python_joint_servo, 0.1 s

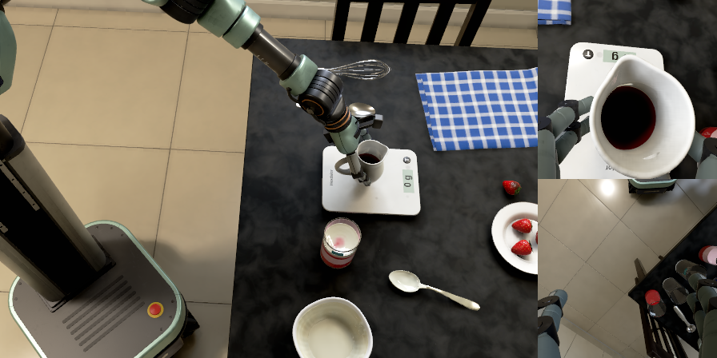R joints 55 0 57 0 -112 -90, 657 -236 402, 0 0 -100, 0 100 0, 126, tips 0 -75 146, 12 74 147, -12 74 147. L joints -12 43 61 -133 26 -65, 389 635 86, 47 24 -85, 66 -74 15, 65, tips 0 42 146, 12 -40 147, -12 -40 147. Torso joints 918. Camera 699 64 1182, -34 31 -89, 67 74 0
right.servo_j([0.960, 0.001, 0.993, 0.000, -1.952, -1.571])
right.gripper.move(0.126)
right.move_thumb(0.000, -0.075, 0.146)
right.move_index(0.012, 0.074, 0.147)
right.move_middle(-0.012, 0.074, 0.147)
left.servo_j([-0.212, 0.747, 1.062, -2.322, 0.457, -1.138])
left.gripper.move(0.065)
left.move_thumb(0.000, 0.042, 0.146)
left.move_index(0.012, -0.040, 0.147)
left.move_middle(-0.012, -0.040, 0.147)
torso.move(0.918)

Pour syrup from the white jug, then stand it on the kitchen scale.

right.servo_j([0.957, 0.002, 0.998, 0.000, -1.955, -1.572])
left.servo_j([-0.148, 0.701, 0.950, -2.269, 0.423, -1.263])
left.gripper.move(0.050)
left.move_thumb(0.000, 0.018, 0.141)
left.move_index(0.012, -0.020, 0.143)
left.move_middle(-0.012, -0.019, 0.143)
